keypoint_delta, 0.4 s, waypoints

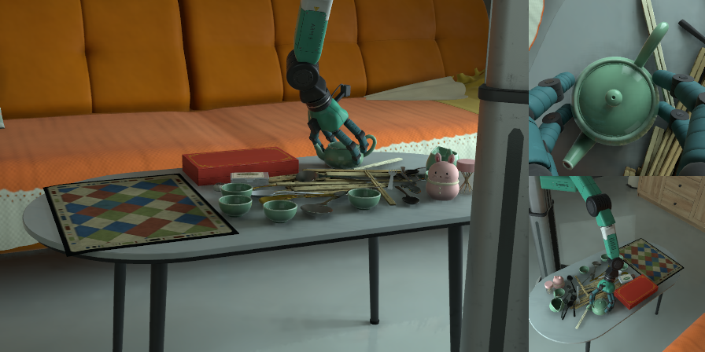R 191 440 1790, 43 82 38, 66 0 -75, 75, tips 18 -49 147, 18 43 147, -18 49 147, -18 -54 147. Camera 481, 0 27 96, 100 0 0

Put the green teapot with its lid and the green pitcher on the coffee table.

R500500500515500484485500517t500511500i500477497m500480499r500521500
